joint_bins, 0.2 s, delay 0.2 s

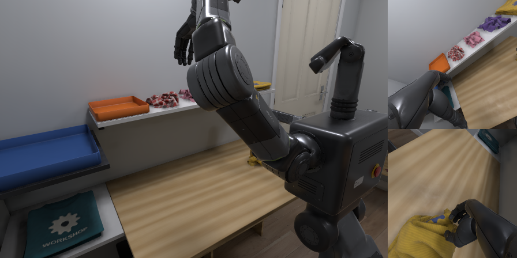R joints 62 36 -51 69 78 -90 -61, 534 -264 897, -3 -31 -95, 8 95 -31, 28, tips 15 25 124, 21 68 125, 4 68 125, -12 69 122, -28 71 109. L joints 6 134 47 84 126 -98 26, 301 317 1452, 0 0 -100, -100 0 0, 96, tips 15 12 123, 21 -106 124, 4 -106 125, -13 -107 122, -28 -104 102. Torso joints 319. Base. Camera -305 694 1493, 81 -47 -35, -52 -85 -5

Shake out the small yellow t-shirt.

127 128 128 127 128 129 127 67 128 130 128 128 126 128 128 125 128 128 125 128 128 125 128 128 128 128 128 128 128 128 255 128 128 128 128 128 128 128 128 128 128 128 128 128 128 128 128 128 128 128
